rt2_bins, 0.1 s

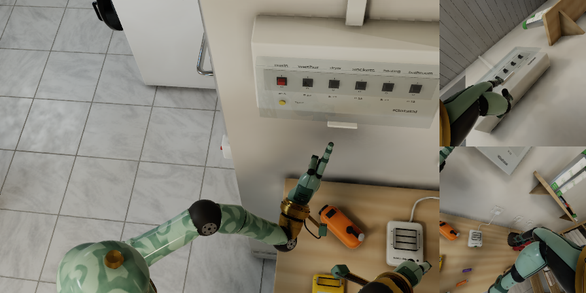R 501 -187 1247, 0 0 -100, 100 0 0, 81, tips 13 -10 103, 18 89 104, 3 90 105. L 593 128 1184, 82 57 -9, -17 9 -98, 0, tips 22 -70 73, 23 -122 80, 5 -34 54. Camera 174 -275 2298, 21 44 -87, 80 -59 -11

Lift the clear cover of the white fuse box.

0 128 128 128 128 128 128 0 128 128 128 128 128 128 128 128 128 127 128 128 128 128 128 255 128 128 128 128 128 128 128 128 128
